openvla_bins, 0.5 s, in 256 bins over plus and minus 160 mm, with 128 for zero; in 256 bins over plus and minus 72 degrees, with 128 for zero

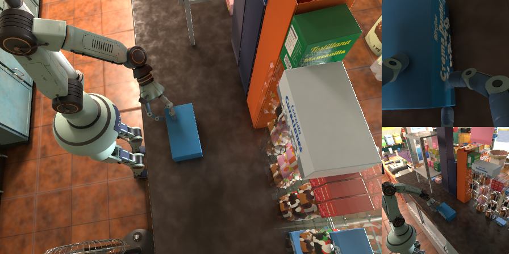R -101 -41 1062, 41 83 38, -65 -3 76, 66, tips 0 -57 146, 11 7 142, -44 29 147. Camera 2121, -10 -36 -93

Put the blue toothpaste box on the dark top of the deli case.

128 127 128 130 127 128 117 129 132 128 147 139 131 127 130 129
